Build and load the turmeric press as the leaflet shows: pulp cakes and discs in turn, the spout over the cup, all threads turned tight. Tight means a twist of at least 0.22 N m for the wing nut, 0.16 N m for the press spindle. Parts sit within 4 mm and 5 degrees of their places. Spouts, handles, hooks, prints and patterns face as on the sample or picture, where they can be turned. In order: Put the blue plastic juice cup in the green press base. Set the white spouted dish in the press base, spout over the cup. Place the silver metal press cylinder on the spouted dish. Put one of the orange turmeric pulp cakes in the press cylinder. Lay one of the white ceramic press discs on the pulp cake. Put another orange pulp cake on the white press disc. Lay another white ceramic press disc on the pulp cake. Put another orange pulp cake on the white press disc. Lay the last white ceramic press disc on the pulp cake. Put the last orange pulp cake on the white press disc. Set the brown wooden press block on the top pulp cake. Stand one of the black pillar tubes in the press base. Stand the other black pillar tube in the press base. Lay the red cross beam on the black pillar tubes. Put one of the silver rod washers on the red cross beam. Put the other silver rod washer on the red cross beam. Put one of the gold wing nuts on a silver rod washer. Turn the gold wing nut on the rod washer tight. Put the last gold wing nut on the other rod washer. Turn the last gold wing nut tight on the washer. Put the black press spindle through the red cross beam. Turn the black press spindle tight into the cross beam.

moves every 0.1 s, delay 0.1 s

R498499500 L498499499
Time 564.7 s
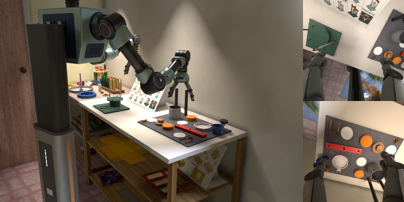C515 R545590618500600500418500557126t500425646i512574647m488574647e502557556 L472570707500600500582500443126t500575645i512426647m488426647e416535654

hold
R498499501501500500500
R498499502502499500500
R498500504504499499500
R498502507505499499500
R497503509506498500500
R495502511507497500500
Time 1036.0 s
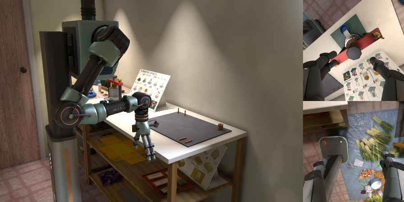C515 R492627514503600495550494414126t500425646i512574647m488574647e424568473 L431571745500600500507500600080t500549646i512452647m488452646e385529682

hold
hold
hold
R500498499 L500496498
R500491499e500492500 L500490498e500492500
R500483499e500483500 L500481499e500483500
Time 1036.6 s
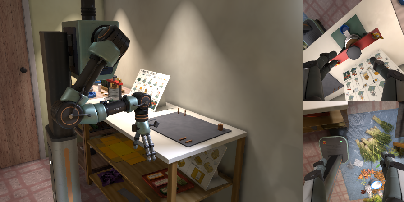C515 R492625514503600495550494414126t500425646i512574647m488574647e424567473 L431569745500600500507500600080t500549646i512452647m488452646e385528682

R500477498e500478500 L500475499e501478500
R500473498e500478499 L500472498e501477501
R500475498e500479500 L500474498e500478500
R499479498e499479501 L499477499e500479500
R499480499e499479501 L499479499e500479500
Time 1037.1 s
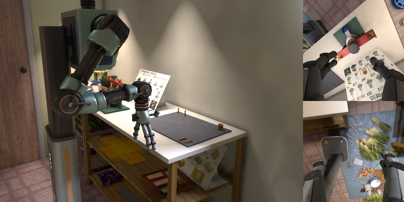C515 R492612514503600495550494414126t500425646i512574647m488574647e424556472 L431556745500600500507500600080t500549646i512452647m488452646e385516682

R500483499e499479502 L500483499e499480499
R500491499e499485502 L500491498e499487499
hold
hold
hold
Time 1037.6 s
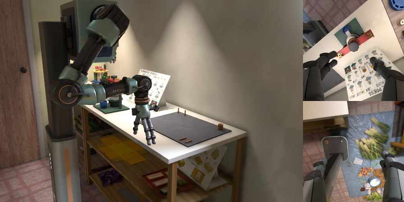C515 R492608514503600495550494414126t500425646i512574647m488574647e424549473 L431552745500600500507500600080t500549646i512452647m488452646e385511682

hold
hold
hold
R500500498
hold
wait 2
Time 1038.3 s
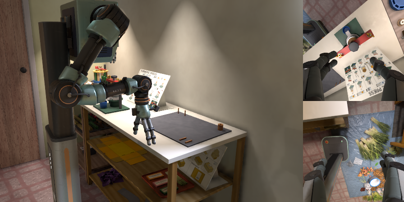C515 R492608514503600495550494414126t500425646i512574647m488574647e424549472 L431552745500600500507500600080t500549646i512452647m488452646e385511682

hold
hold
hold
hold
hold
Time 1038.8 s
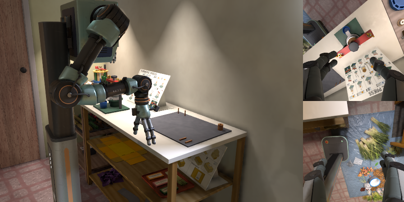C515 R492608514503600495550494414126t500425646i512574647m488574647e424549472 L431552745500600500507500600080t500549646i512452647m488452646e385511682

hold
hold
hold
hold
hold
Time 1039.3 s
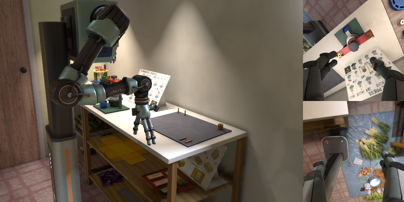C515 R492608514503600495550494414126t500425646i512574647m488574647e424549472 L431552745500600500507500600080t500549646i512452647m488452646e385511682

done
